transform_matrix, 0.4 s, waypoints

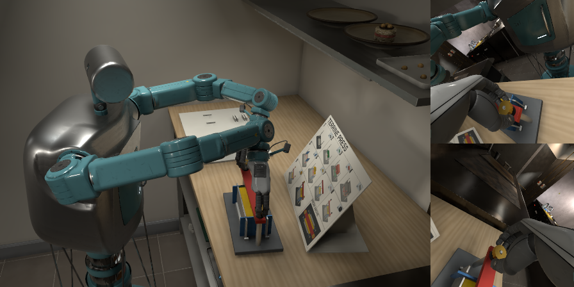R 566 -111 160, 0 0 -100, 2 -100 0, 28, tips 13 24 124, 24 67 125, 7 68 125. L 508 134 159, 1 1 -100, 39 92 1, 28, tips 15 -24 124, 25 -67 126, 6 -67 126. Base. Camera 545 -1025 893, -11 86 -50, 99 12 0
right matrix: 1.000 0.023 0.003 0.566 0.023 -1.000 0.002 -0.111 0.003 -0.002 -1.000 0.160; gripper: 0.028; thumb: 0.013 0.024 0.124; index: 0.024 0.067 0.125; middle: 0.007 0.068 0.125
left matrix: -0.920 0.392 0.007 0.508 0.392 0.920 0.008 0.134 -0.004 0.010 -1.000 0.159; gripper: 0.028; thumb: 0.015 -0.024 0.124; index: 0.025 -0.067 0.126; middle: 0.006 -0.067 0.126
base: 0.000 0.000 0.000

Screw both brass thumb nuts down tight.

right matrix: 0.664 0.748 0.005 0.564 0.748 -0.664 0.003 -0.110 0.005 0.002 -1.000 0.161; gripper: 0.035; thumb: 0.014 0.021 0.124; index: 0.024 0.070 0.125; middle: 0.007 0.071 0.125
left matrix: -0.911 -0.412 -0.001 0.507 -0.412 0.911 0.009 0.135 -0.003 0.008 -1.000 0.159; gripper: 0.038; thumb: 0.015 -0.021 0.124; index: 0.024 -0.074 0.125; middle: 0.006 -0.074 0.125
